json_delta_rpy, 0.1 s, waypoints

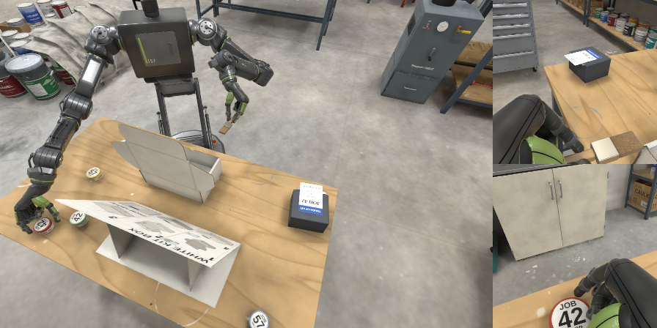R 744 -432 24, 60 20 -77, 31 -95 0, 44, tips 15 6 125, 15 87 126, 6 43 75, -10 40 66, -21 39 60. L 511 253 164, 49 -38 -79, -62 -79 -1, 1, tips 16 -35 125, 16 -56 126, 6 -45 63, -11 -43 56, -22 -42 51. Base. Camera 1209 153 767, -61 14 -78, 21 98 1

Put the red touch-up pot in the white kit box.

{"right": {"position": {"x": 0.3, "y": 0.4, "z": 0.1}, "grip": 0.34, "thumb": {"thumb_x": 0.0, "thumb_y": 10.0, "thumb_z": 0.0}, "index": {"index_x": 0.0, "index_y": -11.0, "index_z": 0.0}, "middle": {"middle_x": 0.0, "middle_y": -0.1, "middle_z": 0.0}, "ring": {"ring_x": -0.1, "ring_y": 0.0, "ring_z": 0.3}, "little": {"little_x": 0.8, "little_y": 0.0, "little_z": -0.3}}, "left": {"position": {"x": -0.2, "y": -0.6, "z": 0.2}, "rotation": {"roll": -0.1, "pitch": 0.0, "yaw": -0.8}, "grip": 0.00, "thumb": {"thumb_x": 1.4, "thumb_y": -13.1, "thumb_z": -4.0}, "index": {"index_x": 2.0, "index_y": 14.0, "index_z": -5.1}, "middle": {"middle_x": -0.1, "middle_y": 0.0, "middle_z": -0.1}, "ring": {"ring_x": -0.2, "ring_y": -0.3, "ring_z": -0.2}, "little": {"little_x": 0.4, "little_y": 0.0, "little_z": 0.0}}, "base": {"forward": -0.1, "left": -0.5, "turn_left": 0.0}}
